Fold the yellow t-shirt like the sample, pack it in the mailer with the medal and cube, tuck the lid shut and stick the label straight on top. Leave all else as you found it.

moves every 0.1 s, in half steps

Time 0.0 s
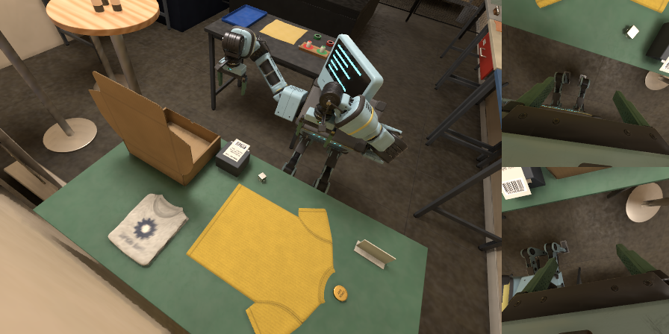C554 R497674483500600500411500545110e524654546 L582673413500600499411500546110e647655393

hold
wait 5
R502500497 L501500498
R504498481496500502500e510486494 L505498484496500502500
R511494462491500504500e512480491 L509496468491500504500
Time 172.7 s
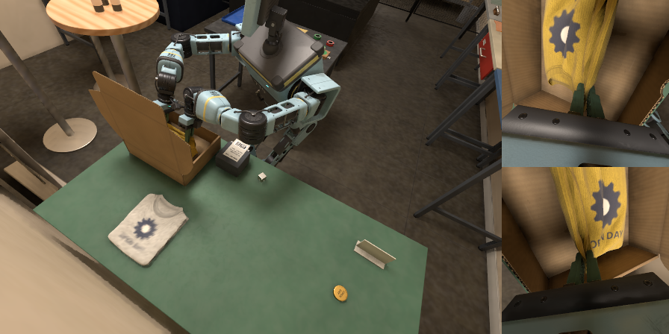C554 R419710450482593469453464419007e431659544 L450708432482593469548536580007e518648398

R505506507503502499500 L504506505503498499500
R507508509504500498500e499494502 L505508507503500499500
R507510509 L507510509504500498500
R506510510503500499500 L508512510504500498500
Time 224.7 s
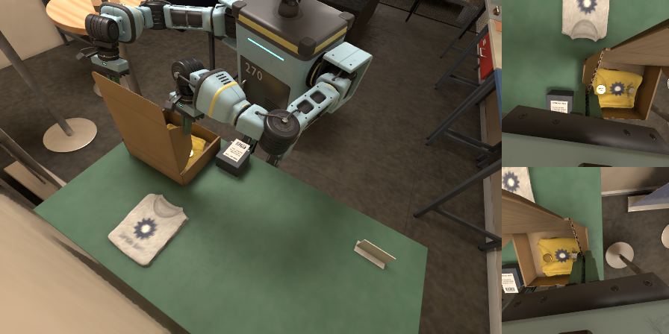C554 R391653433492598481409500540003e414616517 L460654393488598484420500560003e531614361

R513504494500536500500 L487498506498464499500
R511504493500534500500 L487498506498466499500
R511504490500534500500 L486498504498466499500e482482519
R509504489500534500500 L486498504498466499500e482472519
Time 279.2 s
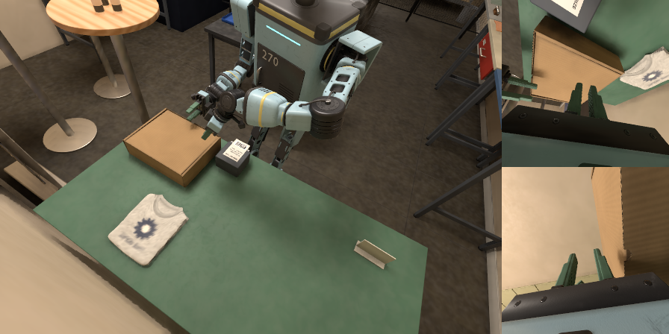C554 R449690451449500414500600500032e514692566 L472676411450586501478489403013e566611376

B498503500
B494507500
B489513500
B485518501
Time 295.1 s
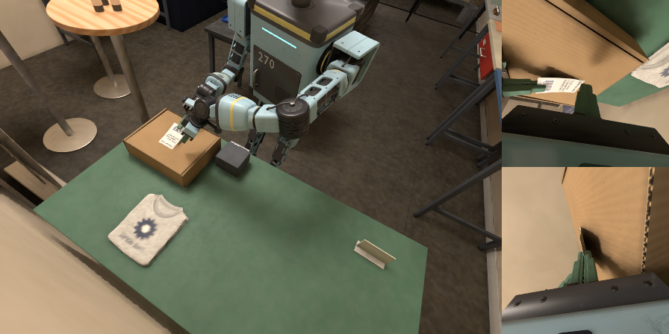C554 R441699438452534419517594529000e496692552 L450688413450586501478488403000e545620382

R502512504
R502512501
R502512501
R502510501
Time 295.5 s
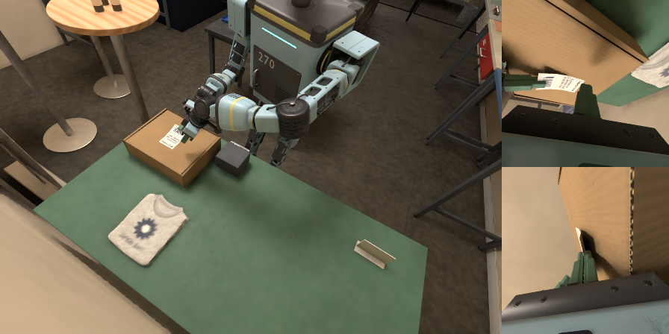C554 R441701439452534419517594529000e497693553 L450688413450586501478488403000e545620382

R502508501
R500504500
hold
hold
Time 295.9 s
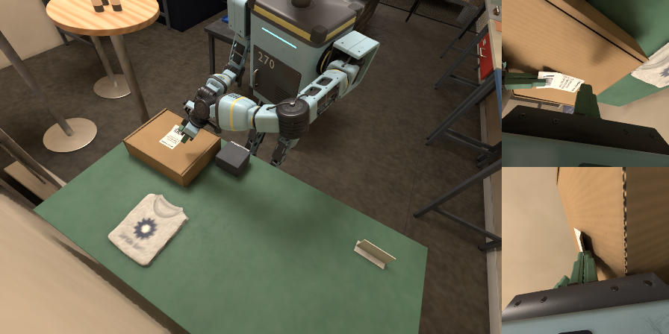C554 R441702439452534419517594529000e498693553 L450688413450586501478488403000e545620382

L485502505
L471506511
L463508515
L460508516
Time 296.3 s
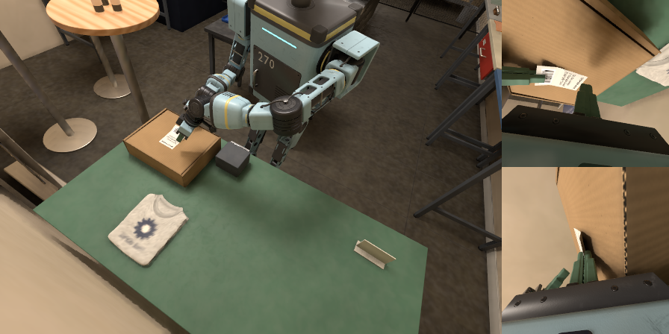C554 R441702439452534419517594529000e498693553 L445689415450587501478488403000e541621386

L458510517
L455512518
L455510518
L455510518499502502500
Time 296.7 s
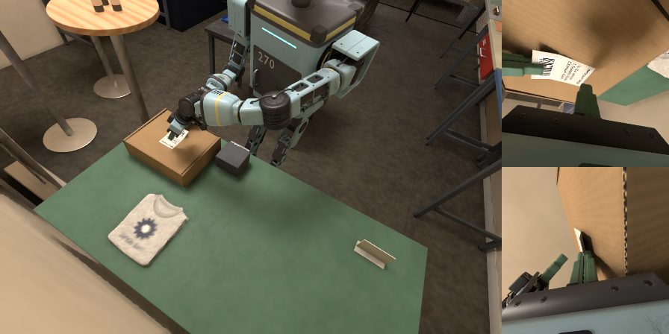C554 R441702439452534419517594529000e498693553 L434691420450587501478488403000e534625395

L455514518
L456516516
L465522512
L477528507
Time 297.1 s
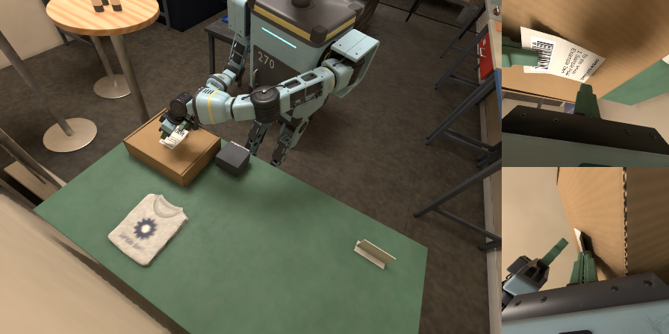C554 R441702439452534419517594529000e498693553 L426696423450587501477488403000e527629407

L496532502
L509528496
L510518494
hold
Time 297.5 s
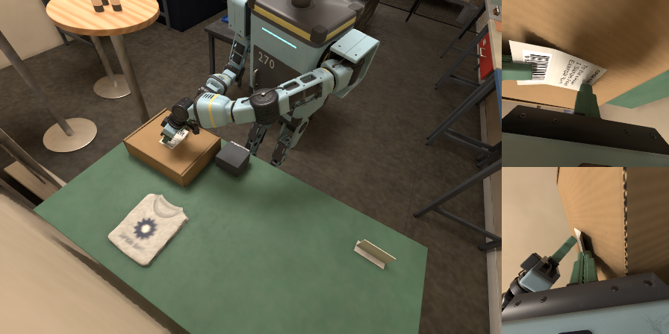C554 R441702439452534419517594529000e498693553 L427701422450586501477488403000e527632408

L502500501
hold
hold
hold
L498502499
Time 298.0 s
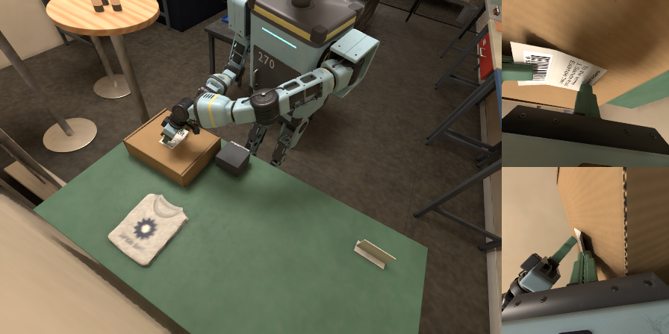C554 R441702439452534419517594529000e498693553 L427701422450586501477488403000e527632408

L498504499
L500506500
L502504501
L500506500
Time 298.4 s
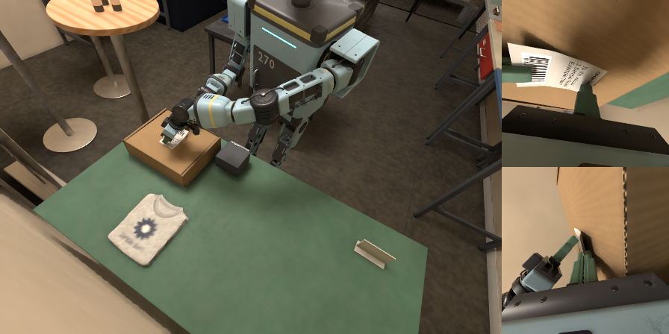C554 R441702439452534419517594529000e498693553 L427701422449586501477488403000e527633408

L500506500
L500500500
hold
hold
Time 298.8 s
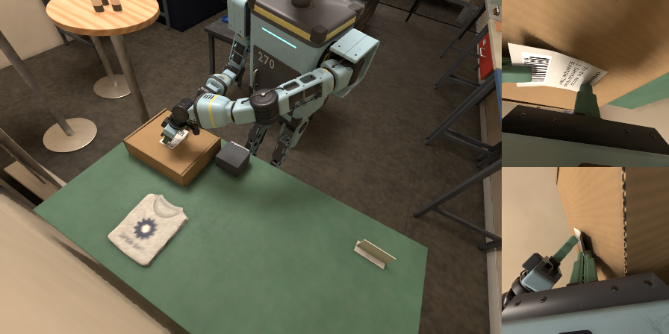C554 R441702439452534419517594529000e498693553 L427701422450586501477488403000e527633408

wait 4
L500502500
hold
L500504500
hold
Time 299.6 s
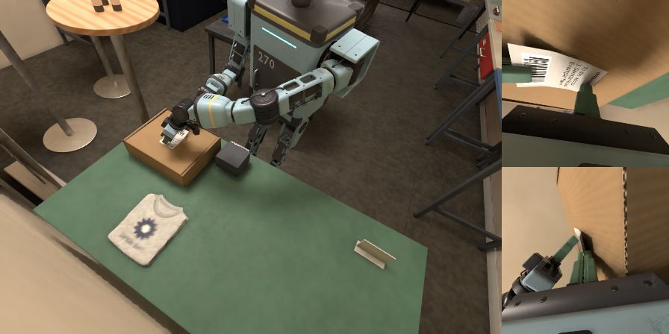C554 R441702439452534419517594529000e498693553 L427701422449586501477488403000e527633408

hold
hold
hold
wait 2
R500498500500500500514
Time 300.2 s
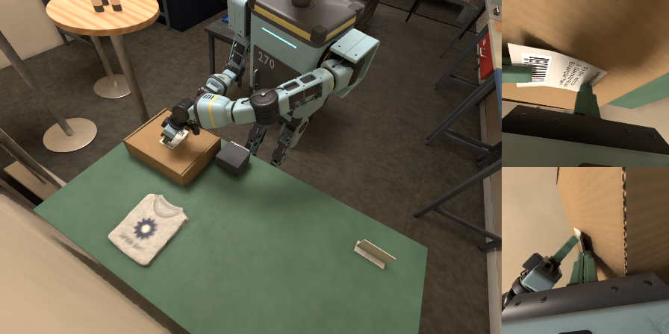C554 R441702439452534419518594529000e498693553 L427701422449586501477488403000e527633408

R500496500500500500512
R500496500
R500496500
R501496503
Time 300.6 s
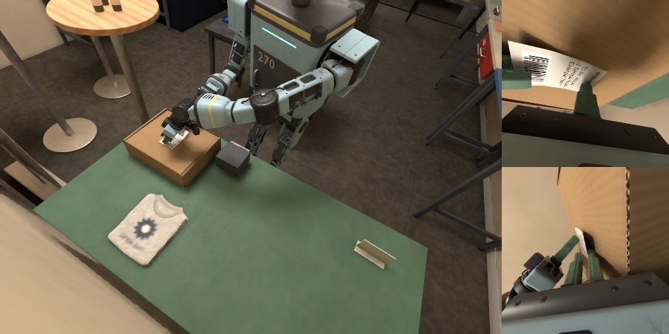C554 R441701439452534419518594529012e498693553 L427702422449586501477488403000e527633408

R501494505
R506494510 L500504500
R510494515
R511494520
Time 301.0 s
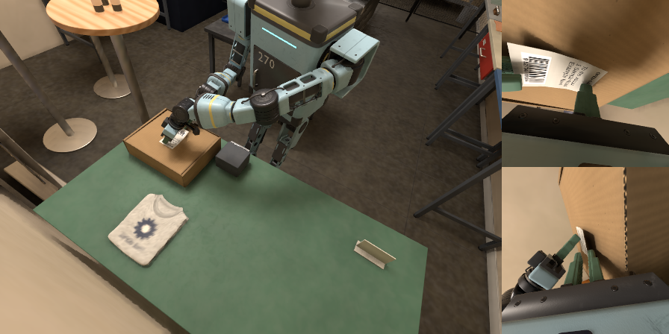C554 R443700441452534419518594529012e499692555 L427702422449586501477488403000e527633408

R514490524
R516486528
R517484531
R519482534
